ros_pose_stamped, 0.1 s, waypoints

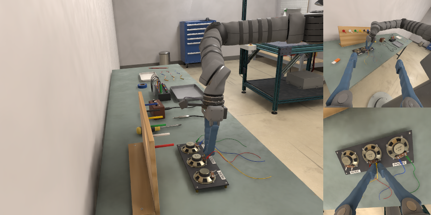R 541 -310 47, 13 3 -99, -55 -83 -10, 2. L 392 79 296, 16 -94 -29, -97 -20 11, 124. Camera 1100 205 505, -55 -75 -37, -79 61 -6
right_pose: {position: {x: 0.5413, y: -0.3103, z: 0.0469}, orientation: {x: -0.956, y: 0.287, z: -0.056, w: 0.033}}
right_gripper: {position: 0.0025}
left_pose: {position: {x: 0.3917, y: 0.0788, z: 0.2957}, orientation: {x: 0.641, y: -0.483, z: 0.432, w: 0.411}}
left_gripper: {position: 0.1240}

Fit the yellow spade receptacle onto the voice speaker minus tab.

right_pose: {position: {x: 0.5410, y: -0.3099, z: 0.0473}, orientation: {x: -0.956, y: 0.287, z: -0.056, w: 0.034}}
right_gripper: {position: 0.0055}
left_pose: {position: {x: 0.3915, y: 0.0788, z: 0.2958}, orientation: {x: 0.641, y: -0.483, z: 0.433, w: 0.411}}
